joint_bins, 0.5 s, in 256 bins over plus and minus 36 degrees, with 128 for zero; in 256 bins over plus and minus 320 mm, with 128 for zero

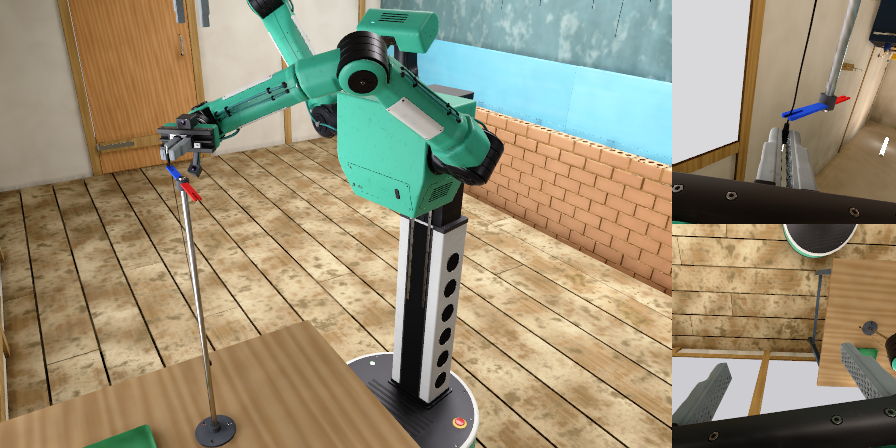R joints -9 145 38 75 -37 115 -158, 451 -362 1570, 0 0 -100, 0 100 0, 110. L joints 130 -9 -130 77 -121 97 -65, 733 16 1383, 77 64 -1, -64 77 0, 6. Torso joints 721. Base. Camera 1162 948 1716, -60 -66 -44, -74 67 0

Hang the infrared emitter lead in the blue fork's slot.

128 128 128 128 128 128 128 255 128 133 125 134 126 126 131 1 128 128 128 128
